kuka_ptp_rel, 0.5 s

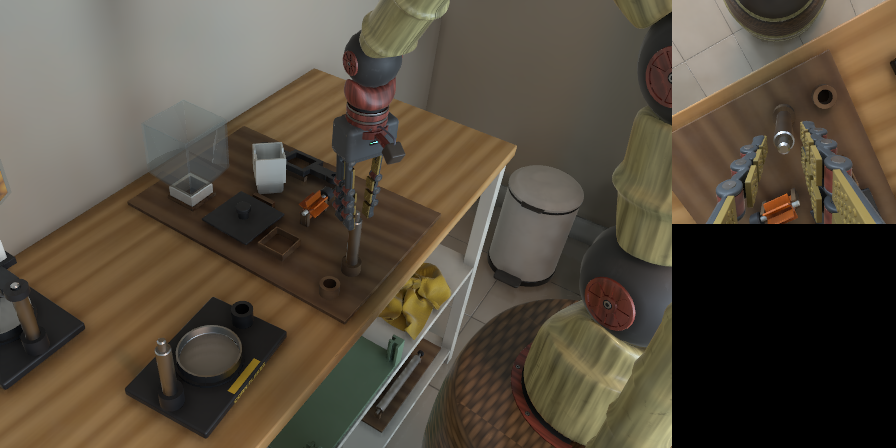R joints 15 8 36 103 0 32 2, 495 -122 972, 0 0 -100, 29 96 0, 33. Torso joints 295. Camera -21 565 1674, 48 -59 -65, -74 -67 6

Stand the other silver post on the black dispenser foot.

PTP_REL {A1 0.05, A2 0.11, A3 0.06, A4 -0.02, A5 0.00, A6 -0.13, A7 -0.05}
GRIP(0.5)
